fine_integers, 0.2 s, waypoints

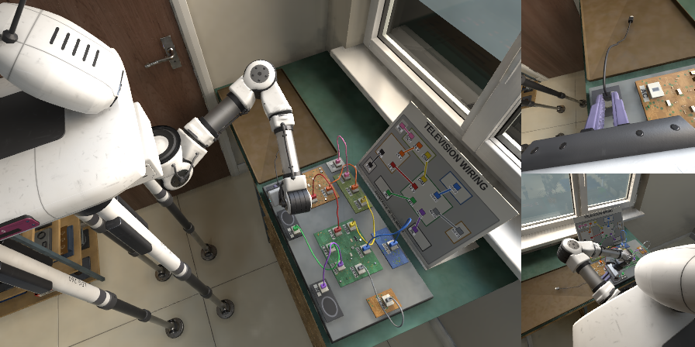R 537 -68 75, 0 69 -72, 100 -1 -1, 14. Base. Camera 377 -591 1006, 11 54 -83, 93 -36 -11
53724,-6761,7489,-17853,-17649,-7079,1393,0,0,0

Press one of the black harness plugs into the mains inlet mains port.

53884,-6802,6858,-17803,-17651,-7267,0,-2,-1,-1
